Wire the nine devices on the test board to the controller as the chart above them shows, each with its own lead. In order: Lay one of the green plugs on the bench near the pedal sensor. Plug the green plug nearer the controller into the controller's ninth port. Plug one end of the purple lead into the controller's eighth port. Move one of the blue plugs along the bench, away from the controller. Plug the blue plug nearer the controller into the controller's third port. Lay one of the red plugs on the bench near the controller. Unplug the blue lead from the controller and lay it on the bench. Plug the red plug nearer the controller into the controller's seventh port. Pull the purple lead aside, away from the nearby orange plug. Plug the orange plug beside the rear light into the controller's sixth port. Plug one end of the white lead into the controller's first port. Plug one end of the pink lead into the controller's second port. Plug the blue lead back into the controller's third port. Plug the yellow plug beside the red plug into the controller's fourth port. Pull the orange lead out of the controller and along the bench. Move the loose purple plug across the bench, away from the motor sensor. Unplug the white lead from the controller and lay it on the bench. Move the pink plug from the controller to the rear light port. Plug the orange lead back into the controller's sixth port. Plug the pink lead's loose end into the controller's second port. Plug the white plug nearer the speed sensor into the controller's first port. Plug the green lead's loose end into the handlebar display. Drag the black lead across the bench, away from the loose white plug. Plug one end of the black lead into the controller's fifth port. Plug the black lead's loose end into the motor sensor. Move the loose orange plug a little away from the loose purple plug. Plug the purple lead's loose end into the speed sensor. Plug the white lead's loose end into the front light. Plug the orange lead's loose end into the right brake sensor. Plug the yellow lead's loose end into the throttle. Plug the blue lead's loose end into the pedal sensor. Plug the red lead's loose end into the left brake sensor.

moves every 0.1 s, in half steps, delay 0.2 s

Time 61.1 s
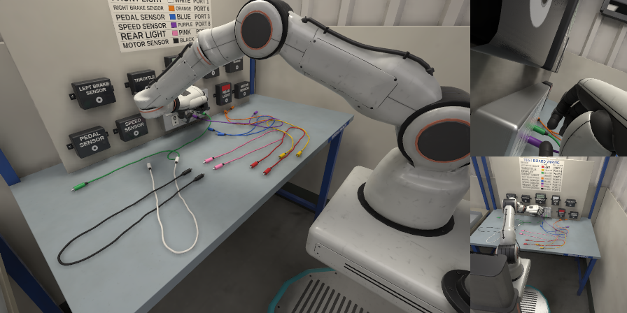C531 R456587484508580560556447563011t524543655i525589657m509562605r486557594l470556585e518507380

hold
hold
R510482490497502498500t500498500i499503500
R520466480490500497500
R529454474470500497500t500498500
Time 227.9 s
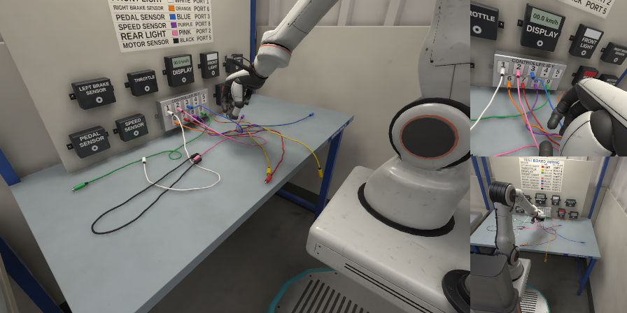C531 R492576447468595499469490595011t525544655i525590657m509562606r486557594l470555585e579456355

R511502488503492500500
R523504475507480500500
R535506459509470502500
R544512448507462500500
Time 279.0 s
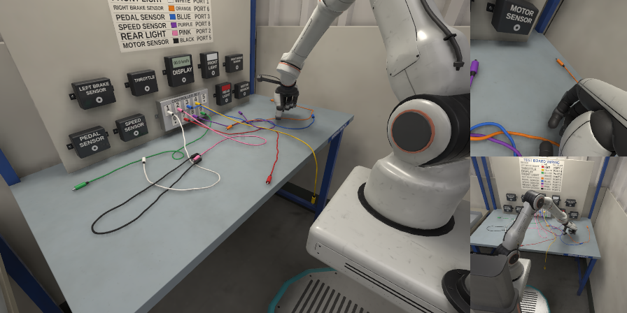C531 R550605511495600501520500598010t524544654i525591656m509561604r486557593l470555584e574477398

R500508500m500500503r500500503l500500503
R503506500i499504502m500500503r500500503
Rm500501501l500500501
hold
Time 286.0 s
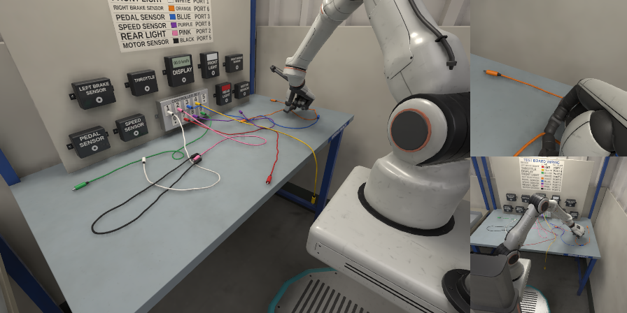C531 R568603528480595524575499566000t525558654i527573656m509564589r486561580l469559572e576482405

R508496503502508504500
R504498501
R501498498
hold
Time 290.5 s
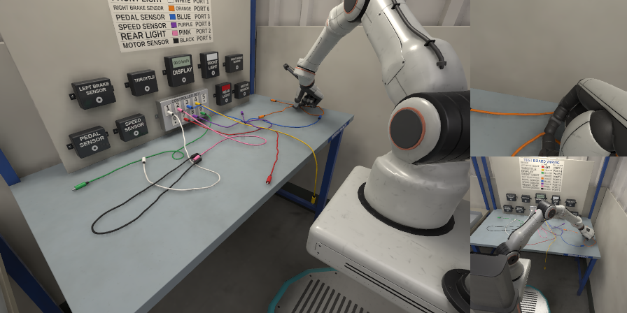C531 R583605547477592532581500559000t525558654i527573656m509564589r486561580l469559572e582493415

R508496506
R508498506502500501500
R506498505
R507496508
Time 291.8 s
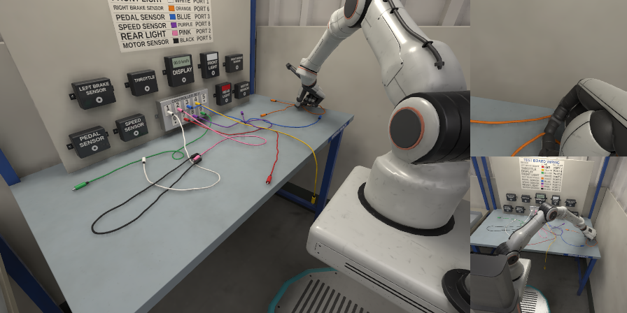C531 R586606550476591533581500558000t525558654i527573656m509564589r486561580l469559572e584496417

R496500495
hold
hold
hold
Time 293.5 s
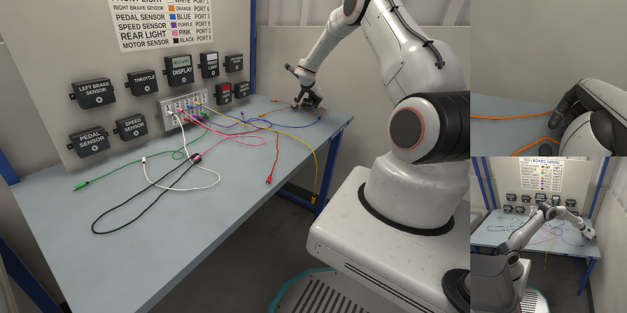C531 R584604549476591533581500558015t524539655i524591657m509561605r486558593l469556584e583494416

R408450459503504502500
R396474455503502502500t500499500
R393486453503502502500
R390490453503504502500
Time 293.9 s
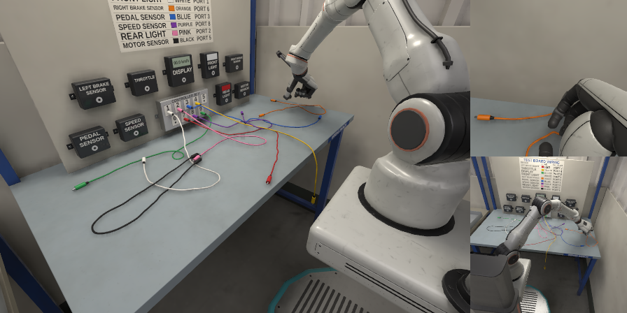C531 R570590543476590536583500556014t524542655i524592657m509562605r486558593l470556584e577485408

R390492453503504502500
R391498456503504502500
R388500457505504504500
R391508462
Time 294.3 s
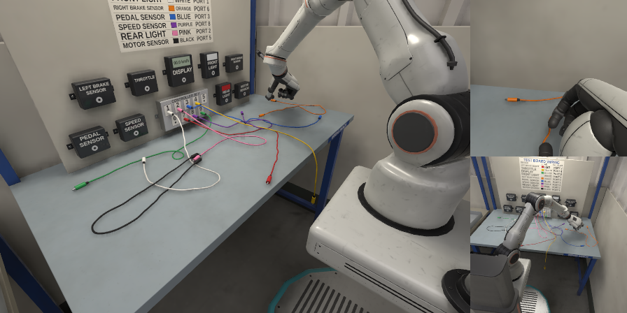C531 R547588534476588540584499554015t524541655i524592657m509562605r486558593l470556584e567482402

R389516465502502504500
R401528479502502504500
R416544495503502502500
R442550507
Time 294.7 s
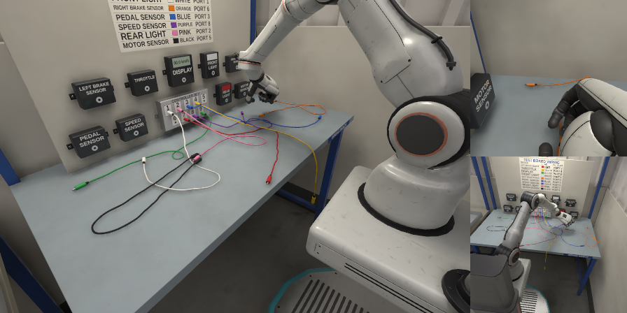C531 R522590526475587543586499551015t524541655i524592657m509562605r486558593l470556584e556485400

R466542512
R484524511
hold
hold
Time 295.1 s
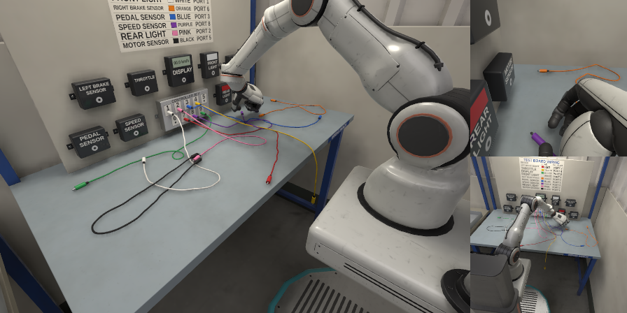C531 R508600527476586544587499549015t524541655i524592657m509562605r486558593l470556584e547495404

hold
hold
hold
hold
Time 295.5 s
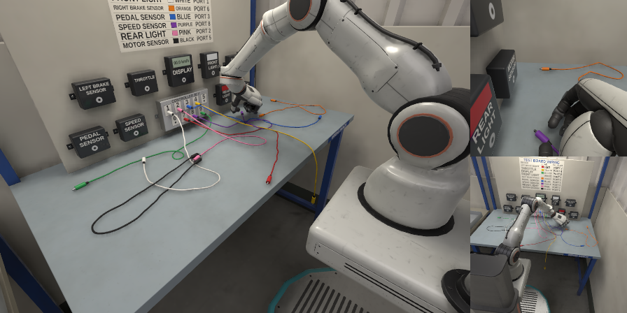C531 R507601527475586544587499550015t524541655i524592657m509562605r486558593l470556584e547496404

R503498500
hold
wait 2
R502500501500508500500t500502499i500498499
R500504503502518501500t501505498i501495498m500500498r500500498l500500498
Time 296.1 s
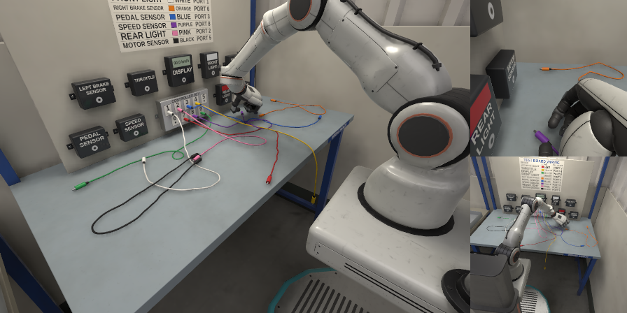C531 R508601528475586544587499550015t524541655i524592657m509562605r486558593l470556584e547496404

R499508504502522501500t500502499i500498499m500500501r500499500l500499500
R499506504500522500500t501504499i501496499m500500498r500500498l500500498
R499504504499522502500t501507498i501493498m500500495r500500496l501501496
R499506504502520501500t500498501i500501501m500500501r500500501l500500501
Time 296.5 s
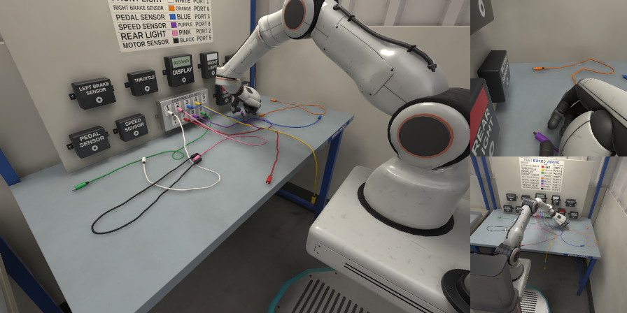C531 R508602529480586548592500538010t524544653i525590655m509562605r486557593l470555584e545500406

R502512504502512501500i499504502
R500518503500504500500t499495502m500500503
R502514501m500500501
R502512501
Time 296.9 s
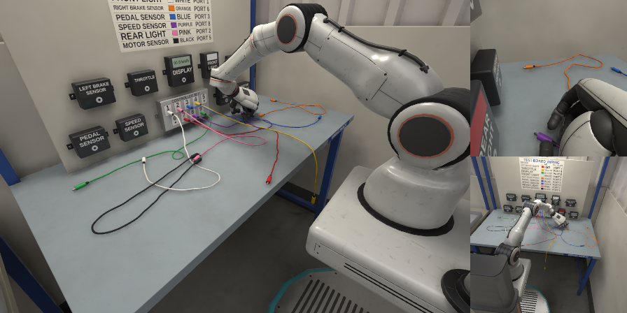C531 R508605530485586549596501527011t524543654i525590657m509562605r486557593l469555584e541509409

R502506501
R501502498
hold
R501502498t500506500i500495500
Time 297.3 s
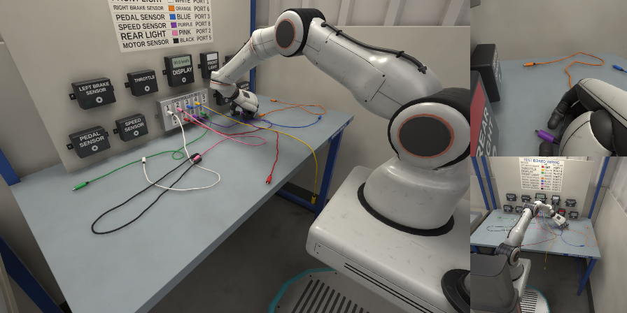C531 R508607530485586550596501527011t524543654i525590656m509561605r486557593l469555584e541510409

hold
Ri501495500
R501500498i501495500
Rt499501500i500495500
Rt499502500i500495500
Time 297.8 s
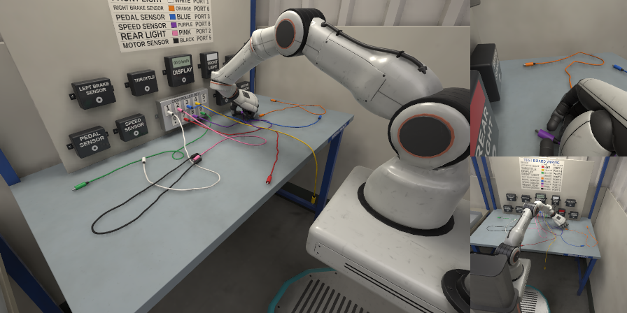C531 R508607530485586550596501527003t525548654i526585656m509561605r486557593l469555584e541510409

Rt499503500i500495500
Rt499499500i500498500
Rt500507497i501493496m500500498r500500499l501500499
Rt502514494i503486492m500500496r500500496l501501496
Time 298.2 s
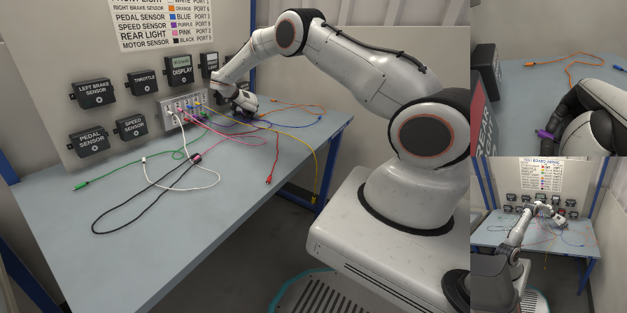C531 R508607530485586549596501527000t525550654i526580657m509561605r486557593l469555584e541510409

Rt503520491i504482489m500500495
Rt502517492i503484491m500500495r500500496l501501496
Rt502518492i503483491m500500495r500500496l501501497
Rt503519491i503482490m500500496r500500496l501501497
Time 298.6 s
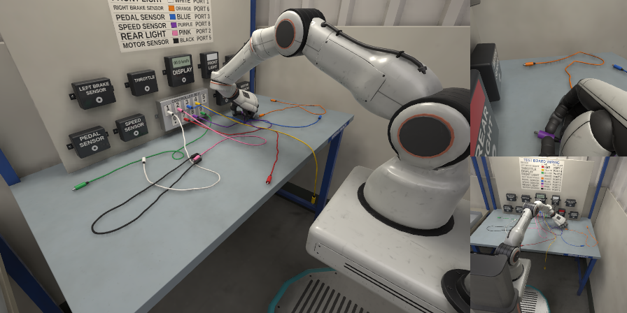C531 R508607530485586549596501527000t524552653i526578656m509561601r486557590l470556581e541510409

Rm500500496r500501496l500501497
Rt503520490i501481489m500500496r500501496l500501497
Rm500500496r499501496l500501497
Rm500501496r499501497l500501497
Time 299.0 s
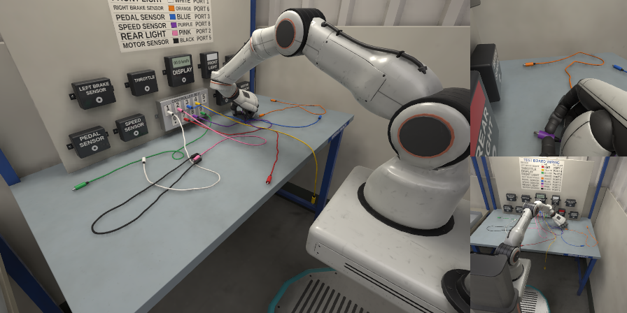C531 R508607530485586549596501527000t524552654i526578656m509561595r486557585l470557577e541510409

R504492498500504500500
R511476496500508500500m500502498r500502498l500501498
R519460491500512500500t504519491i504483490
R531452488501516498500t503514493i503486492m500502498r500502498
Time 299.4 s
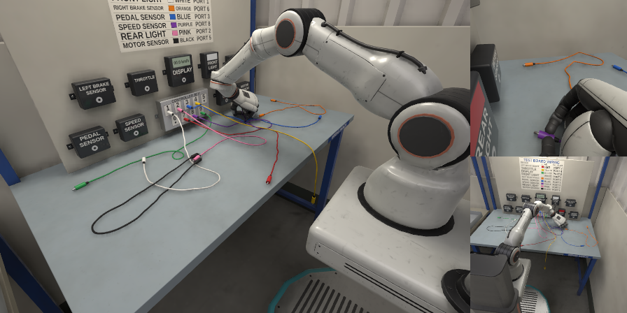C531 R508607530486586549596501526000t523552654i526577657m509562590r486558581l469559573e541510409

R542456484501520498500t502511496i502490495r499502498l500501499
R551462481500522500500t502513494i502488493
R558466478500524500500t503515493i503486492m500499501
R566472474500524500500t503517492i503484491l501499501
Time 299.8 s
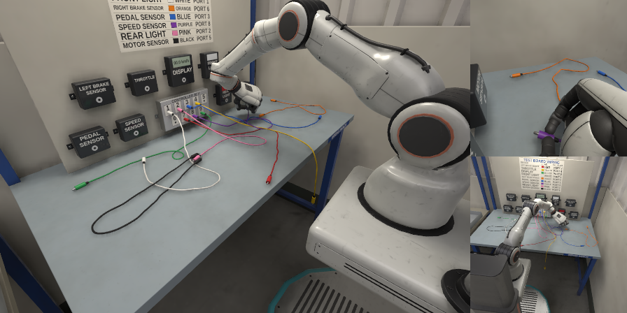C531 R515598528492586551599500515000t523552654i526578657m509565588r486561579l469560572e543505408

R573476472498526499500t503519491i503483490r500500501
R577482470498526499500t503521489i499481488
R576492472500526497500t504521489
R578498468500528497500t505520489
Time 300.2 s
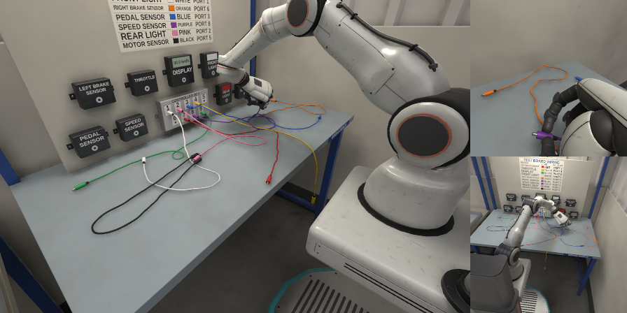C531 R529592523501586552600501497000t523552655i531577657m509564589r485561579l469560572e547499406

R578504468498528499500
R574508470500526500500
R570516472500526497500
R563522475498524499500
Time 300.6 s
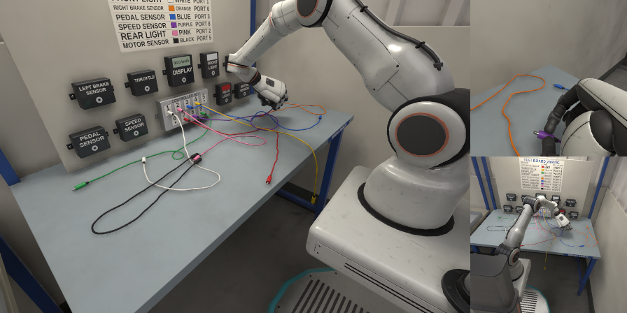C531 R546592516511586550597501478000t523552655i528578657m509564589r486561580l469560572e552494406

R555530476498522499500
R547536480498520499500
R534540485498518499500t505518490i502482488r500501499
R522540491501516498500t505515492i501485491
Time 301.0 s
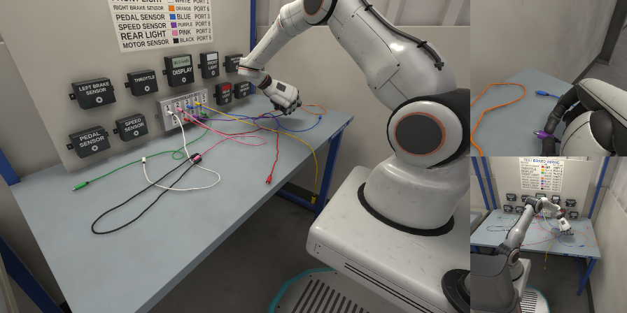C531 R561597511520586548592500461000t523552655i528578657m509564589r486561580l469560572e556494408

R509532494501512498500t505517491i502483490
R502522497t505519490i504482489
R501510498t505520490i504481488
Rt504516492i503484491
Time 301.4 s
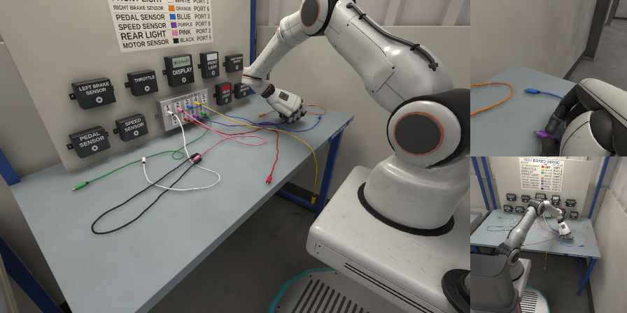C531 R566606508526586545586499450000t523552655i526578657m509564589r486561579l469560572e556500412

Ri503484490
Rt504518491i503482489
Rt504520489i503481487
hold
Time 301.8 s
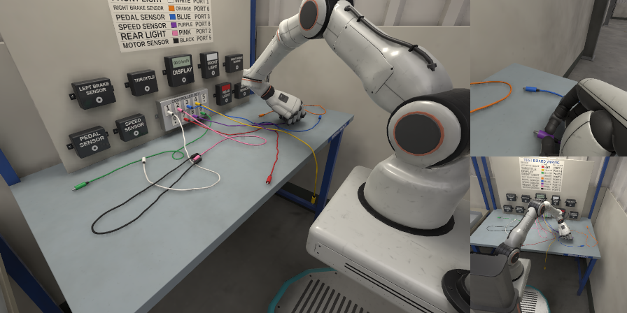C531 R566607508527586544586500449000t524552655i528578657m509564589r486561579l469560572e556501413

Ri501480487
hold
Rt504518491i502482489
Rt502508496i501492495
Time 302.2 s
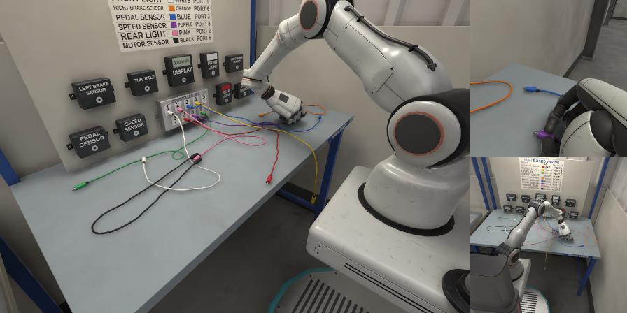C531 R566607508527586544586500449000t524552655i528578657m509564589r486561579l469560572e556501413

Rt500499500i501500500
Ri500501500
Rt500498500i500502500
Rt500498500i500503500
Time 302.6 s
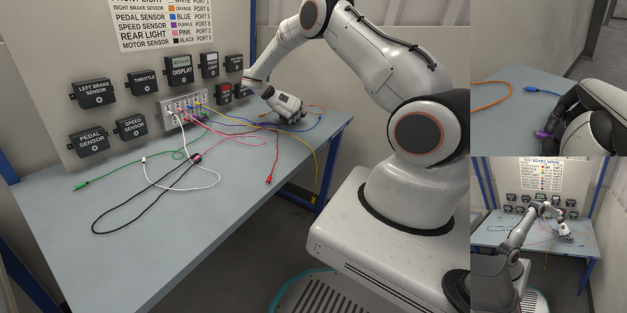C531 R566607508527586544586500449000t524551655i528578657m509564589r486561579l469560572e556501413

Rt500496500i500504500
Rt500490500i498512499m500498507r500497506l501498505
Rt500489500i497511499m500499508r500498505l500498504
Rt500490500i497506500m500500508r500497509l501497508
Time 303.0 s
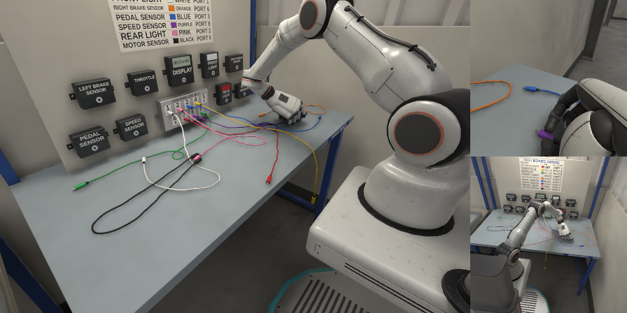C531 R566607508527586544586499449003t524548655i528582657m509564589r486561579l469560572e556501413

Rm499500509r500500506l500499505
R500480500i500499500m499499508r500500505l500500504
R498454499t500502500r500500503l501500502
R484426491501494498500t500505500r500500503l501500502
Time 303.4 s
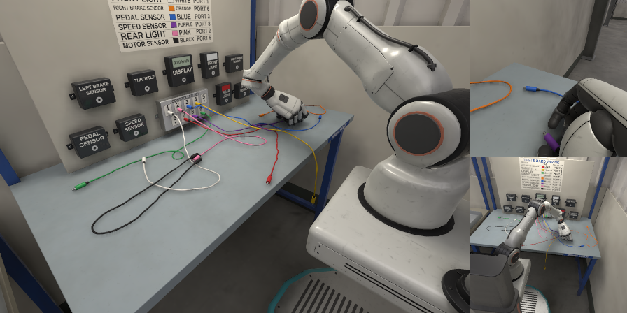C531 R566607508527586544586499449019t524537654i524591657m509562600r486558589l469556580e556501413

R467406481501486496500t500504500i500498500m500500501r500499503l501499503
R439410468500476490500i500499500
R415432457502470484500t501505499i501494498m500501499r500499499l501500500
R400454451501466481500t500502500i500499500m500501501r500499500l500500501
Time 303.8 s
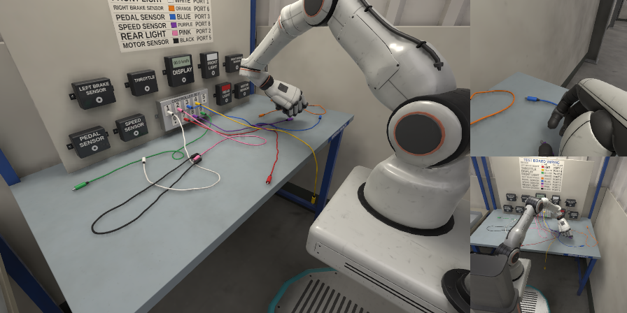C531 R562593507525585546589499454015t524540654i525591657m509561605r486558593l470556583e556492407

R395466447501464481500t500503499i500496499m500501500l500500499
R393474446502466484500t500500501i499502501m500500501r500500501l500500501
R392478447501466486500m500500501
R394480449501466486500
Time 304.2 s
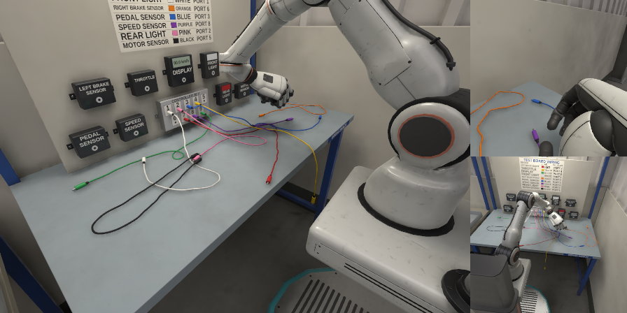C531 R542581497523582553597487478010t524543654i525588656m509562605r486557593l470556584e549484395

R392484447501468486500
R390486446501468486500
R394486449502468487500
R392488447502466487500
